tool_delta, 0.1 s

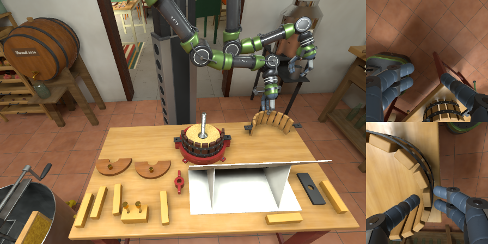R 424 630 748, 9 99 -11, -1 11 99, 20, tips 0 -19 145, 12 18 147, -12 18 147. L 625 517 937, 0 100 0, 59 0 -81, 40, tips 0 29 146, 12 -27 147, -12 -28 147. Base. Camera 730, -2 68 73, 100 3 0

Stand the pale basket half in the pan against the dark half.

R501500509500500500490t500505500i500494499m500494499 L500500500500500500501t500500500i500500500m500500500 B500500500
